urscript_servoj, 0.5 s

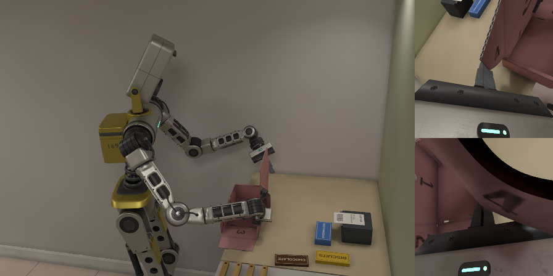R joints 31 27 -27 70 79 -72 -70, 518 -154 845, 15 70 -70, 97 -24 -3, 2. L joints 34 9 -8 77 48 -77 -83, 592 108 930, 41 -62 -67, -89 -13 -43, 0. Torso joints 474. Base. Camera 408 -1735 1897, -5 92 -39, 100 3 -6
servoj([0.5409, 0.4794, -0.4720, 1.2151, 1.3781, -1.2639, -1.2254]) # right
rq_move(250) # right
servoj([0.5855, 0.1491, -0.1467, 1.3422, 0.8391, -1.3356, -1.4527]) # left
rq_move(255) # left
set_torso([0.474])
set_base([0.000, 0.000, 0.0000])

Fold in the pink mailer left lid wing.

servoj([0.5422, 0.4707, -0.4842, 1.2068, 1.3633, -1.2575, -1.2184]) # right
rq_move(255) # right
servoj([0.4151, 0.1136, -0.1960, 1.6503, 0.7467, -1.3907, -1.2990]) # left
set_base([0.000, 0.000, -0.0001])
